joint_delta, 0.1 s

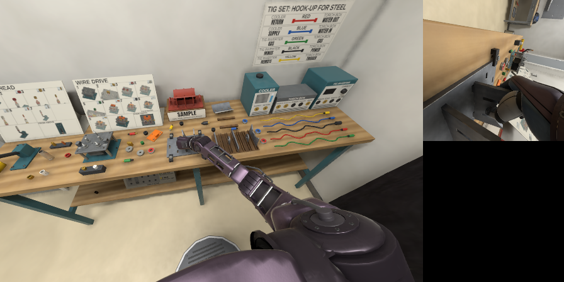R joints 32 14 -35 71 39 -33 -86, 637 -47 45, 82 -15 -56, 11 99 -10, 1, tips 12 32 104, 20 45 105, 6 46 106, -8 36 47, -18 35 43. Torso joints 781. Base. Head -19 50. Camera 124 -27 638, 61 -21 -77, -33 -94 0

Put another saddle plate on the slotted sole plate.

R494518498495584542458499t500511496i498495498m498493496r500500500l500500500 B500500500
